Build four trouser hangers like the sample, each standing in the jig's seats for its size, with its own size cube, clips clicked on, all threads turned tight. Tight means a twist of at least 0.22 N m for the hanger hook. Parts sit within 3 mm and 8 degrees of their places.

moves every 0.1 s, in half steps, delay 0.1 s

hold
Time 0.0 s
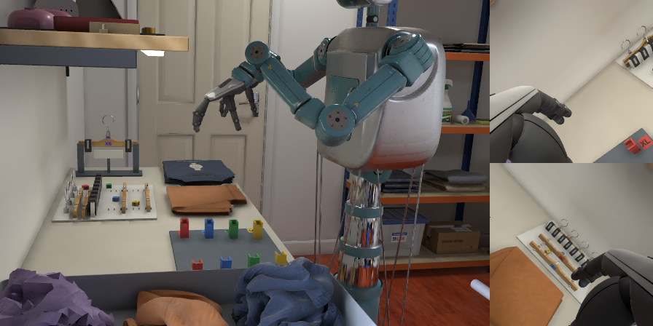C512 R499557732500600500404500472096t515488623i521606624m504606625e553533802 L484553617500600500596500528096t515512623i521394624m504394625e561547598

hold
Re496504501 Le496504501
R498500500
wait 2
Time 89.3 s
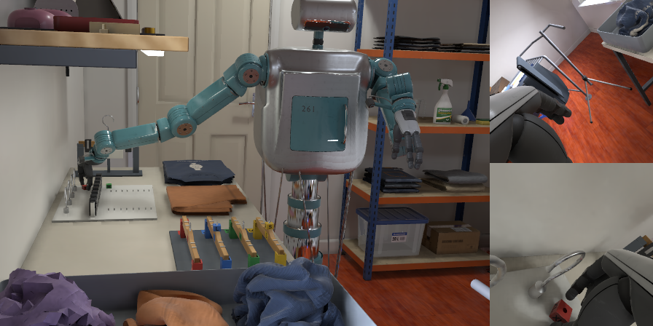C512 R357630736491599511435485575020t515523624i515572625m506543574e447566728 L613570611500600500485500599096t515512623i521394624m504394625e635569684

Rt500502500i500497500
Rt500505500i500495500
hold
Rt500504500i500495500
Rt500504500i500495500
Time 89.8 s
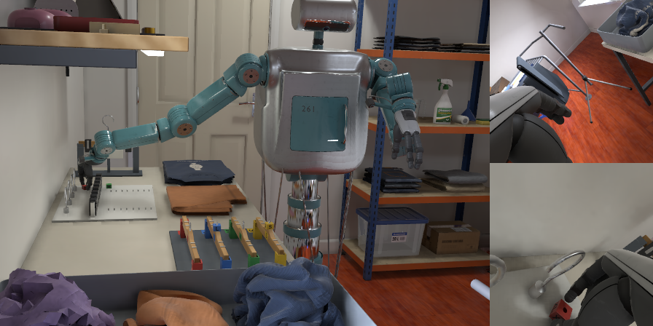C512 R357630736491599511435486575013t516527624i516567626m506543574e447566728 L613570611500600500485500599096t515512623i521394624m504394625e635569684

Ri500495500
Rt499504500i500494500
Rt499504500i500494500
Rt500501500i500498499
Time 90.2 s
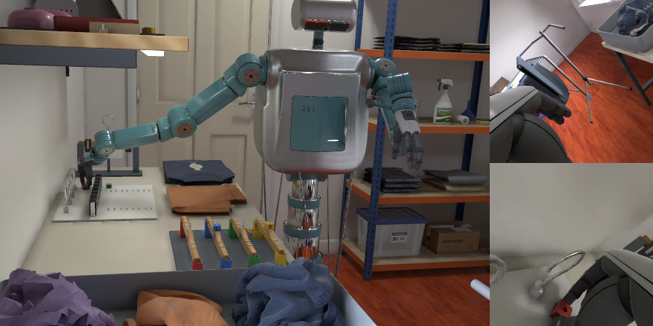C512 R357630736491599511435486575008t515530624i516562626m506543574e447566728 L613570611500600500485500599096t515512623i521394624m504394625e635569684

Rt501505499i501495498m500500499
R500496500t501506498i501494497m500500497
R499470496t501508498i501493498
R501440490m500500497
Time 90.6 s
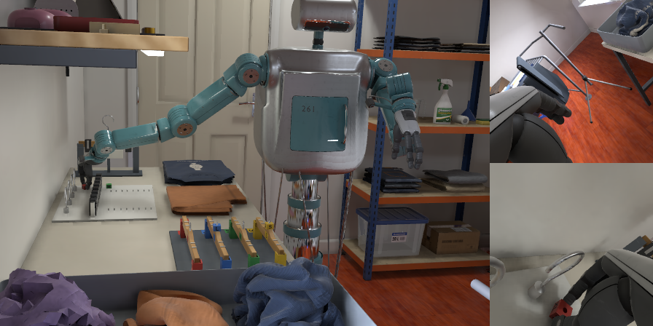C512 R358629736491599511435486575007t515530624i516561625m506544572e447566728 L613570611500600500485500599096t515512623i521394624m504394625e635569684

R504418469m500500497
R511418446500498500500m500500497
R517438425500490500500
R523464414500480500500m500500497
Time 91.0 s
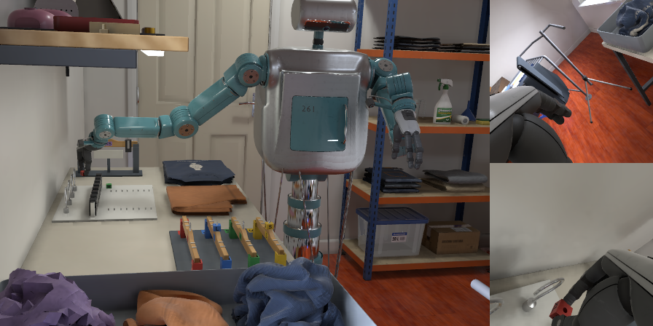C512 R359613728490599511434485574007t515530624i516561625m506544569e449567731 L613570611500600500485500599096t515512623i521394624m504394625e635569684

R528482406500476500500
R533492397500478500500e510514481
R535496393500480500500m500501498e507510473
R537494393500482500500e506508467
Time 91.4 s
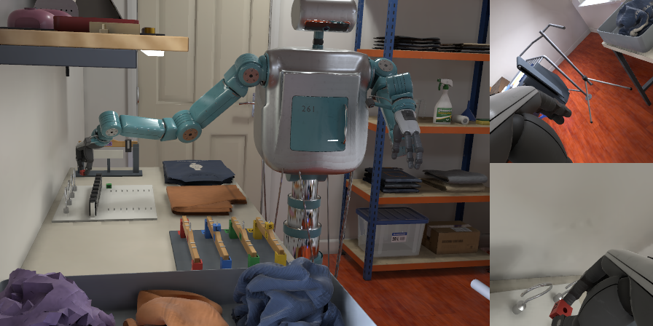C512 R365609707488599510423485562007t515530624i516561625m506544567e451570728 L613570611500600500485500599096t515512623i521394624m504394625e635569684

R541494394500482500500e505508461
R543494394500484500500e507508459
R545496397500484498500e507508459
R547496397498484498500e509506457
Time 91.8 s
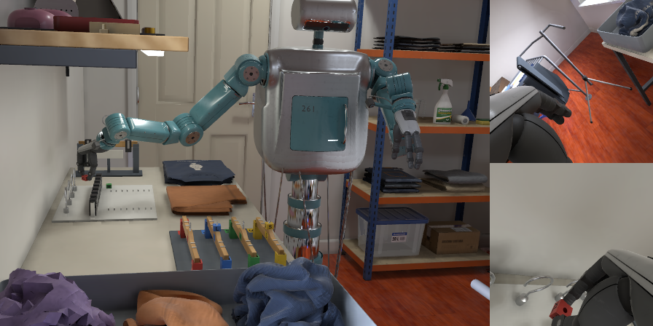C512 R373608685486599509416484552007t515530624i516561625m506545565e453572721 L613570611500600500485500599096t515512623i521394624m504394625e635569684

R552496401498484500500e511506456
R556494402500484500500e513506456
R560496404500484500500e514506454
R562496403500486500500e516504452
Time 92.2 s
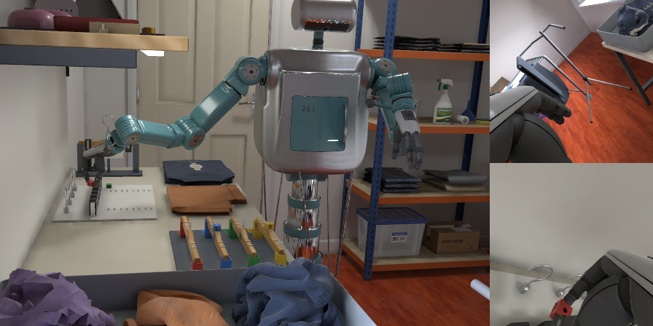C512 R384607664486599507411484542007t515530624i516561625m506545565e455574711 L613570611500600500485500599096t515512623i521394624m504394625e635569684

R565496407500486500500
R567494411500484498500
R570494413498484498500
R574496414500484500500
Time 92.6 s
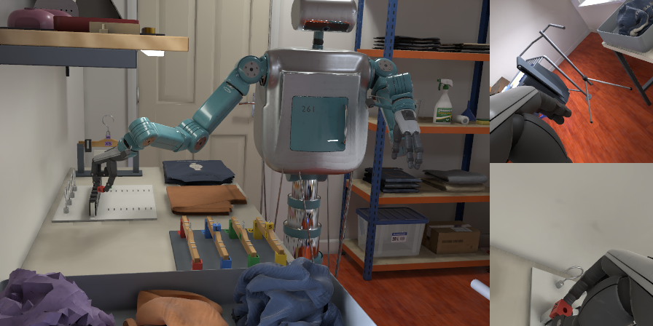C512 R398606644485599505407484532007t515530624i516561625m506545565e458574701 L613570611500600500485500599096t515512623i521394624m504394625e635569684

R576496416500484500500
R578496418500484500500
R580496419500484498500
R581496421500484500500
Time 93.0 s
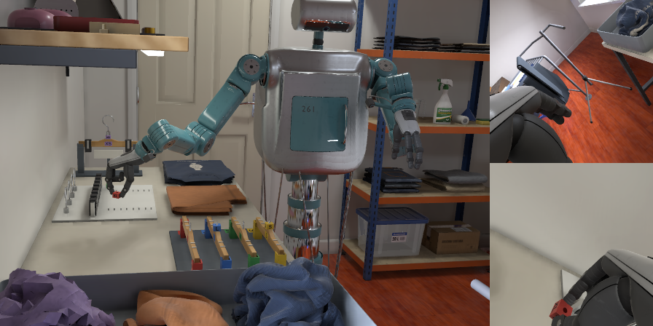C512 R412605629484599504404484523007t515530624i516561625m506545565e465575690 L613570611500600500485500599096t515512623i521394624m504394625e635569684

R583494425498484500500
R585494427498482500500
R588494428500482500500e539488457
R588496428500482500500
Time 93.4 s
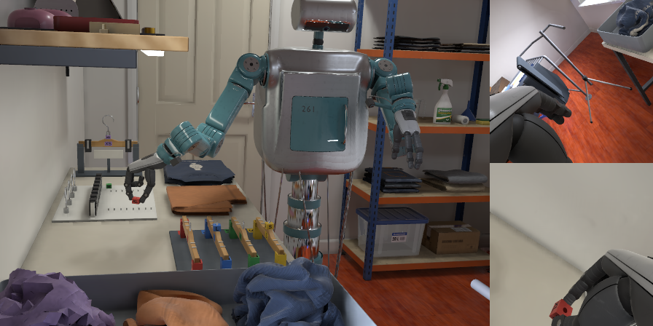C512 R431604611483599502402483510007t515530624i516561625m506545565e474574680 L613570611500600500485500599096t515512623i521394624m504394625e635569684

R588494430500480500500
R590494430500480498500
R590494430500480498500
R588494432500478500500
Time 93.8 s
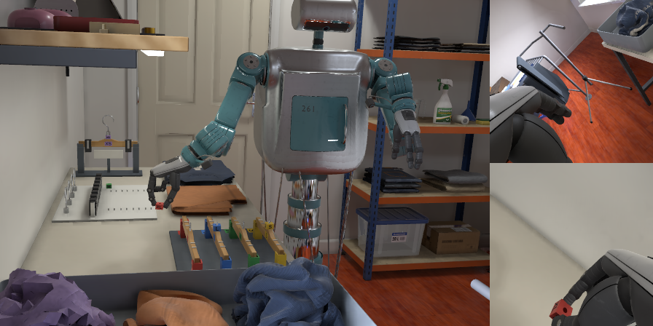C512 R450603596484599500401484496007t515530624i516561625m506545565e483571671 L613570611500600500485500599096t515512623i521394624m504394625e635569684

R582496443498476500500
R573500454500476500500
R556512463500484500500
R542520466
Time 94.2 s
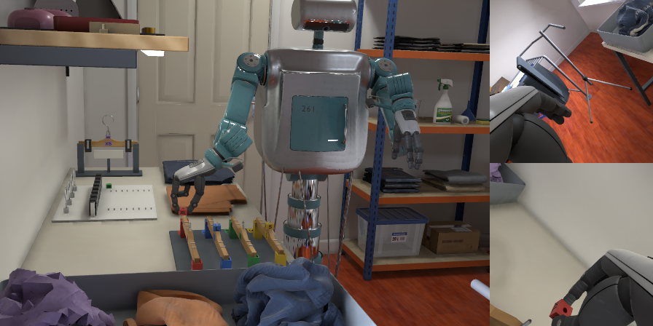C512 R466602584483599497403483480007t515530624i516561625m506545565e492567664 L613570611500600500485500599096t515512623i521394624m504394625e635569684

R524518479
hold
hold
hold
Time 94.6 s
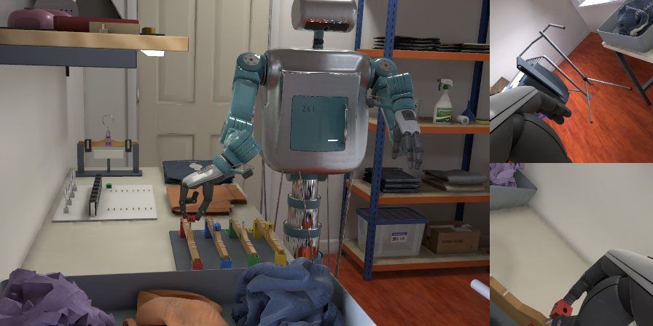C512 R471605581483599497404483479007t515530624i516561625m506545565e497564661 L613570611500600500485500599096t515512623i521394624m504394625e635569684

R498502500499500496500t502508498m500500499
R496502501499500490500
R496504501497502488500
R498508500
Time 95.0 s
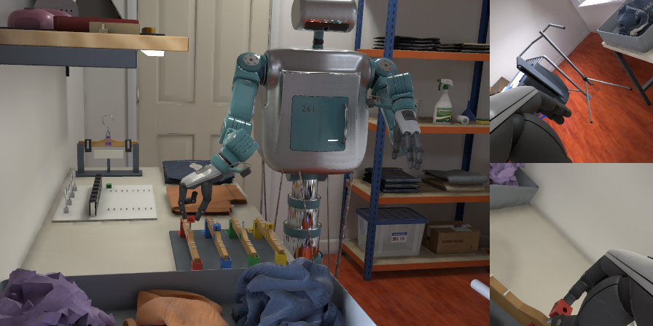C512 R470605581488599496403487479007t516530624i516561625m506545564e496564661 L613570611500600500485500599096t515512623i521394624m504394625e635569684

R500510500500500498500
R500512500
R500512500
R500512500
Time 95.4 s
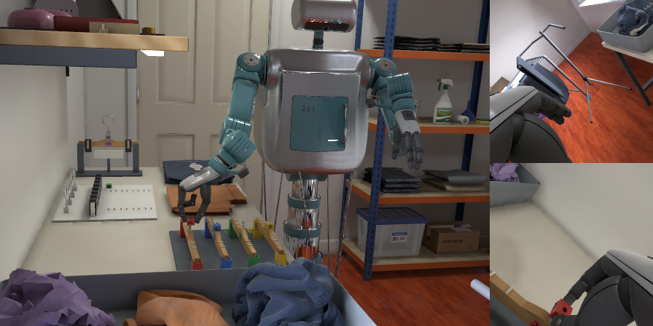C512 R470607581490599496403489480007t516530624i516561625m506545564e496565662 L613570611500600500485500599096t515512623i521394624m504394625e635569684

R500512500
R500512500
R500512500
R500512500
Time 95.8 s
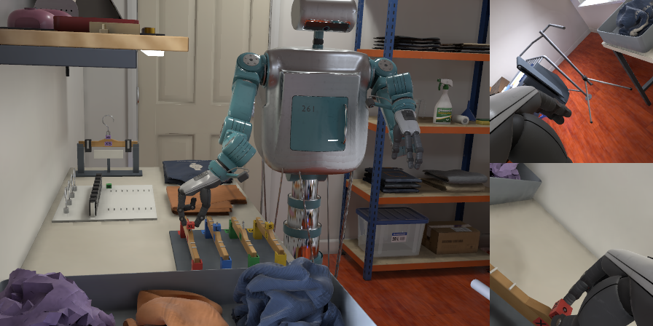C512 R470610581490599496403489480007t516530624i516561625m506545564e496565662 L613570611500600500485500599096t515512623i521394624m504394625e635569684

R500510500
hold
hold
hold
Rt500504499i500497499
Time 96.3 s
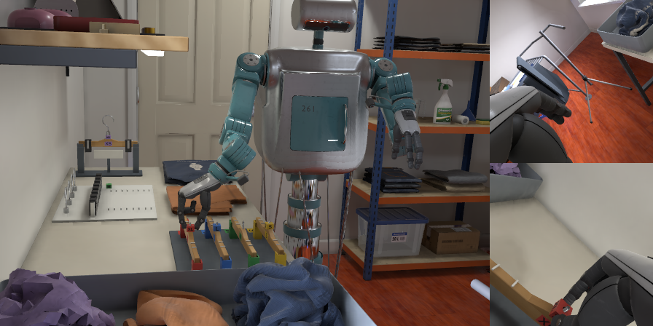C512 R470612581490599496403489480007t516531624i516561625m506545564e496565662 L613570611500600500485500599096t515512623i521394624m504394625e635569684

Rt501500500i500499500
Rt500499500i500501500
Rt500498500i500502500
Rt500498500i500502500
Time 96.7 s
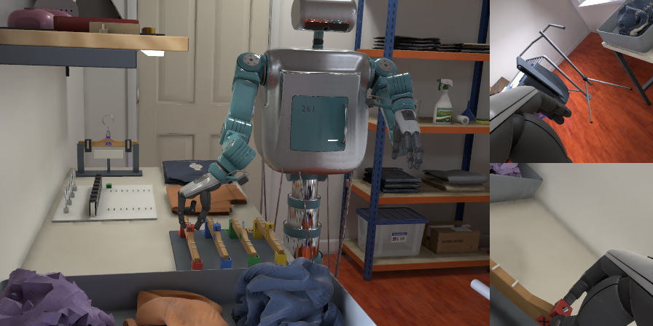C512 R470612581490599496403489480009t517529625i515562626m506545564e496565662 L613570611500600500485500599096t515512623i521394624m504394625e635569684

Rt500497500i500503500
Rt500494500i500507500m500500502
Rt499495500i500507500m500497504
Rt499496500m500498505
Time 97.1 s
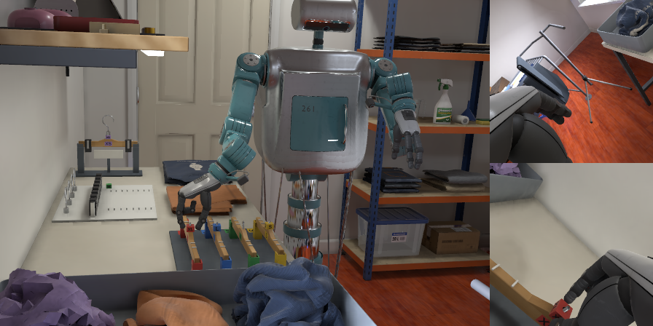C512 R470612581490599496403489480016t516525625i516567625m506545565e496565662 L613570611500600500485500599096t515512623i521394624m504394625e635569684

Rm500500506
Rm500501506
hold
R500482502
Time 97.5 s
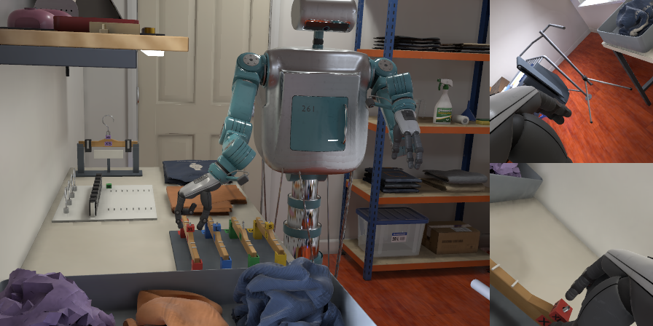C512 R470612581490599496403489480020t516522625i516571626m506543572e496565662 L613570611500600500485500599096t515512623i521394624m504394625e635569684

R499454504
R484436514500502500500
R462440531500506500500
R447460547500516498500
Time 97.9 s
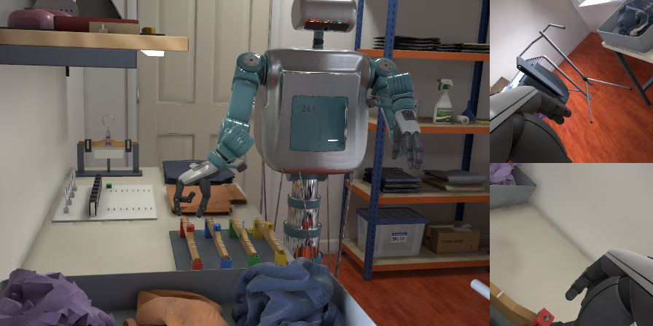C512 R468602583490599495403489481020t516522625i516571626m506543574e495565663 L613570611500600500485500599096t515512623i521394624m504394625e635569684

R445484555500528498500
R440500564500534498500e465516525
R431510573500534498500
R421514579500532498500
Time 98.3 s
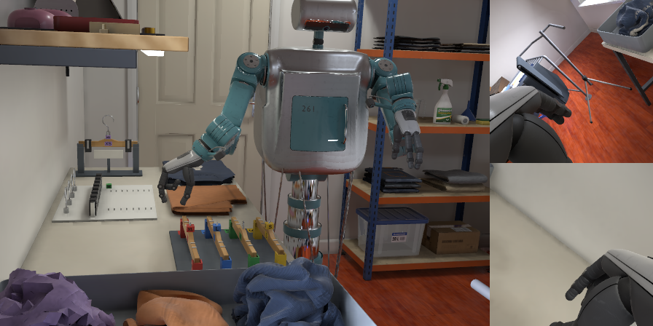C512 R456599595490599497400490500020t516522625i516571626m506543574e488569668 L613570611500600500485500599096t515512623i521394624m504394625e635569684

R420514581500530498500
R420512581500528498500
R421512581500528498500
R421512581500528498500
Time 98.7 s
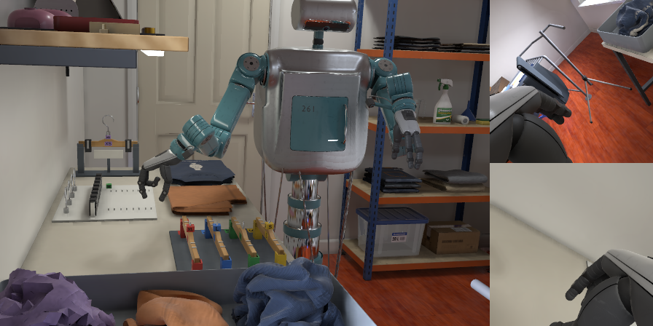C512 R439602612492600498403492521020t516522625i516571626m506543574e479574677 L613570611500600500485500599096t515512623i521394624m504394625e635569684

R421512581500526498500
R424510582502524498500
R426510586502524498500
R426510588500524498500e464506551
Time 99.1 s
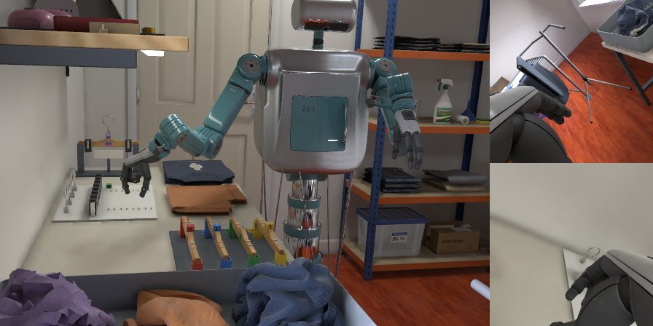C512 R425604627493600499407494537020t516522625i516571626m506543574e472577687 L613570611500600500485500599096t515512623i521394624m504394625e635569684

R428510588500522500500e466504553
R431508589500522500500e470502550
R435510591500522498500
R437510595500522498500
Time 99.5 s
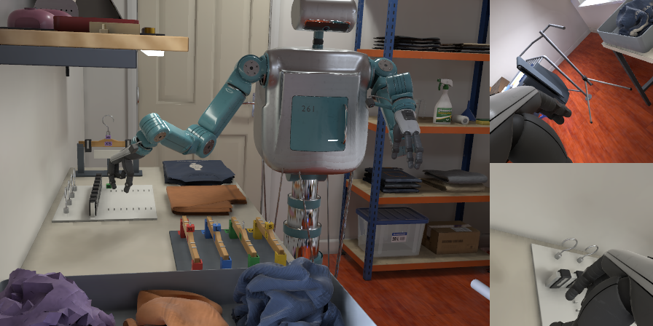C512 R409606648494600499416496553020t516522625i516571626m506543574e465578697 L613570611500600500485500599096t515512623i521394624m504394625e635569684

R440510596500522500500
R442508598500522500500
R446510600502520498500
R450510601502520498500
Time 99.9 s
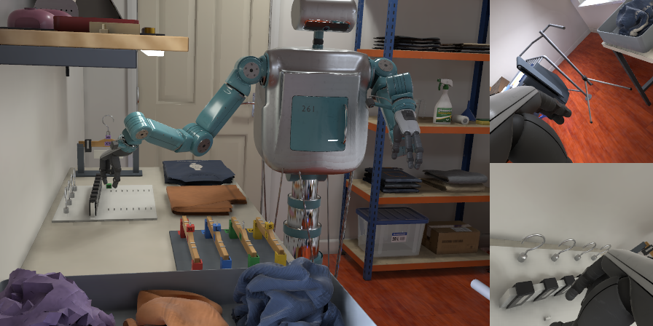C512 R396608669495600499425497566020t516522625i516571626m506543574e462578707 L613570611500600500485500599096t515512623i521394624m504394625e635569684

R455510603500522500500e486498550
R459510606500522500500
R461508606500522498500
R465510607500522498500
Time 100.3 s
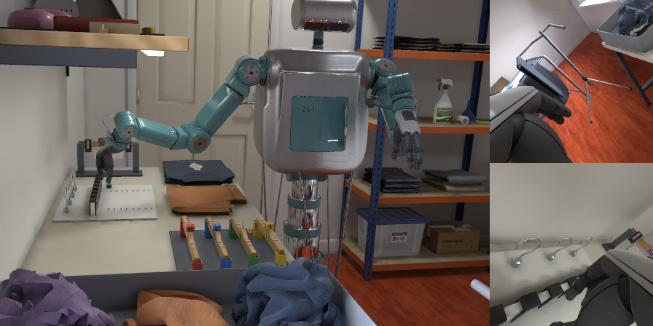C512 R387610691497600500436498577020t516522625i516571626m506543574e459578717 L613570611500600500485500599096t515512623i521394624m504394625e635569684

R469510609500522500500
R472512610502524500500
R476510610502524498500
R479510607500526498500e491488537
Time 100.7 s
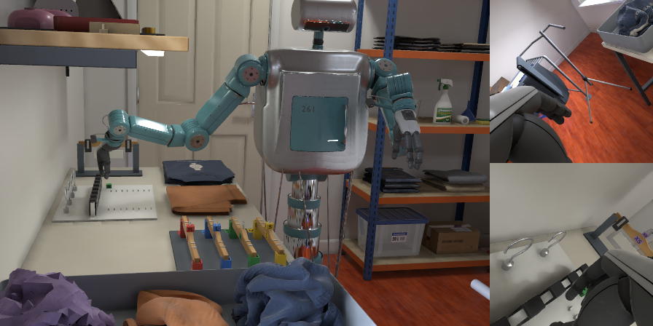C512 R381612714498600500450499586020t516522625i516571626m506544574e458577725 L613570611500600500485500599096t515512623i521394624m504394625e635569684

R487510600500530498500e490486532
R491512592500530498500e491488523
R496518581500524498500e497492523
R497528569502514500500
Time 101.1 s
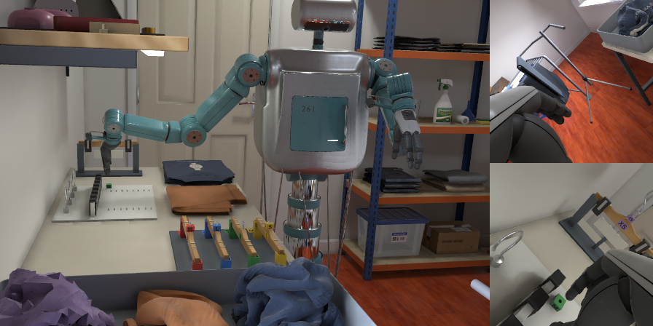C512 R378614732500600499466501594020t516522625i516571626m506543574e456575732 L613570611500600500485500599096t515512623i521394624m504394625e635569684

R495538553502506500500
R494536533
R496520515
hold
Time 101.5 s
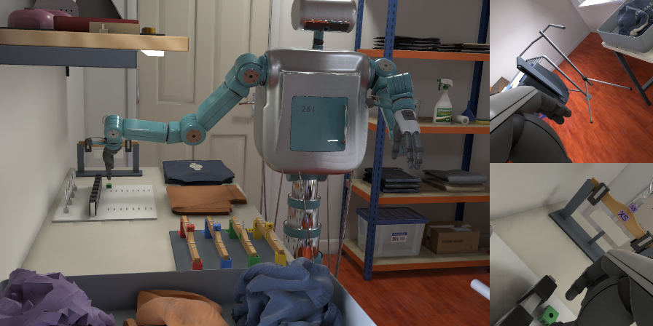C512 R377622744501600500472501596020t516522625i516571626m506544574e456574735 L613570611500600500485500599096t515512623i521394624m504394625e635569684

hold
hold
R500520500500500502500
R500538500
R500542500500502500500
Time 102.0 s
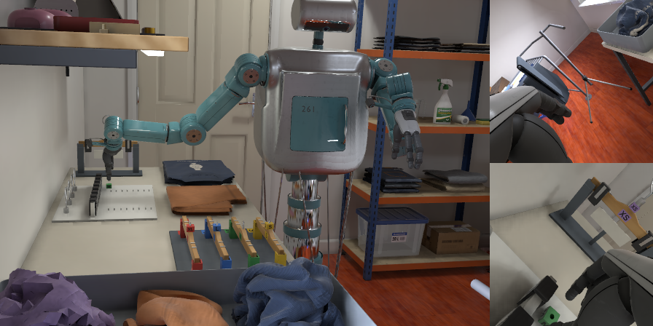C512 R377623744500600500472500596020t516522625i516571626m506543574e457574735 L613570611500600500485500599096t515512623i521394624m504394625e635569684

R500534500
R500520500
hold
hold
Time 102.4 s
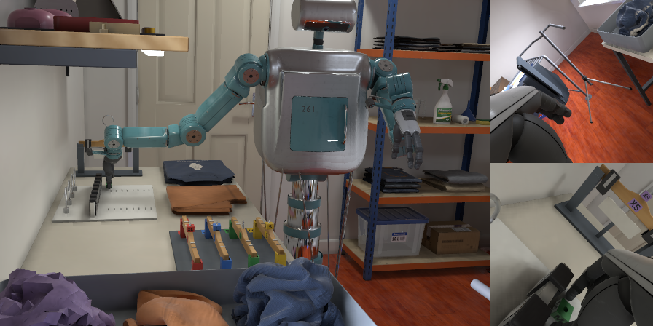C512 R377630744500600500473500596020t516522625i516571626m506543574e456574733 L613570611500600500485500599096t515512623i521394624m504394625e635569684

Rt499504500i499497500
Rt499506500i499495500
Ri500495500
Rt500505500i500494500
Rt500505500i500494500
